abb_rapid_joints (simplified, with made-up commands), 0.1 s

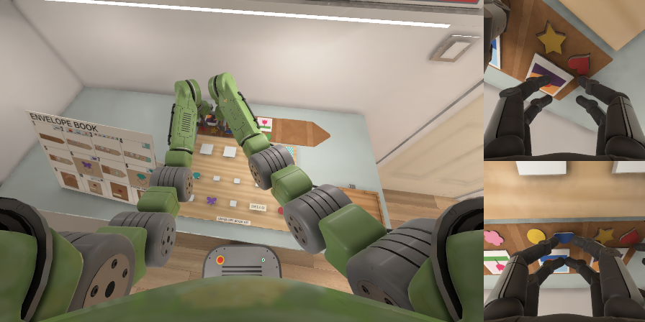R joints -26 43 13 45 137 112 87, 652 54 35, 20 -3 -98, 13 99 0, 18, tips 18 -15 147, 18 19 147, -18 7 144, -18 -7 143. L joints -2 25 24 58 149 100 86, 704 174 28, 40 -2 -92, -38 91 -18, 40, tips 18 27 146, 18 -28 146, -18 -28 146, -18 28 146. Torso joints 678. Base. Head 0 60. Camera 99 0 688, 50 0 -87, 0 -100 0
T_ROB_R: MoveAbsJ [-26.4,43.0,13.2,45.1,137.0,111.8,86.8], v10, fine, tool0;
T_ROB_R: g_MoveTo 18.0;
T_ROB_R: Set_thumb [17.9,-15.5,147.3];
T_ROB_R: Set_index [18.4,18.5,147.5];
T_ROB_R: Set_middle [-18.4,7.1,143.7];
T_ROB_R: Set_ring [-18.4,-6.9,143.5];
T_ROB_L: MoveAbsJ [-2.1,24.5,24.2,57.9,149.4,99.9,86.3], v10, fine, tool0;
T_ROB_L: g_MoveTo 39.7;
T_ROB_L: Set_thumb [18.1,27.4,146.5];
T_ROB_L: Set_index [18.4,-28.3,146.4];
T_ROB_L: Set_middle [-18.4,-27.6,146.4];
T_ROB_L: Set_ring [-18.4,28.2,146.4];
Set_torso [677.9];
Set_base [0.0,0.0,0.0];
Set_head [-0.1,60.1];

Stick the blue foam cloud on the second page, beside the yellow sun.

T_ROB_R: MoveAbsJ [-26.3,43.4,12.8,44.8,137.3,111.4,87.0], v20, fine, tool0;
T_ROB_R: g_MoveTo 3.2;
T_ROB_R: Set_thumb [18.0,-6.8,144.3];
T_ROB_R: Set_index [18.4,5.3,142.9];
T_ROB_R: Set_middle [-18.4,5.3,143.1];
T_ROB_R: Set_ring [-18.4,-4.8,142.7];
T_ROB_L: MoveAbsJ [-2.0,24.3,23.7,57.9,150.2,98.9,86.6], v50, fine, tool0;
T_ROB_L: g_MoveTo 45.8;
T_ROB_L: Set_thumb [19.2,33.4,147.5];
T_ROB_L: Set_index [18.4,-27.7,146.0];
T_ROB_L: Set_middle [-18.4,-27.7,146.4];
T_ROB_L: Set_ring [-18.4,28.3,146.3];
Set_base [0.0,0.1,0.0];
Set_head [0.0,60.1];
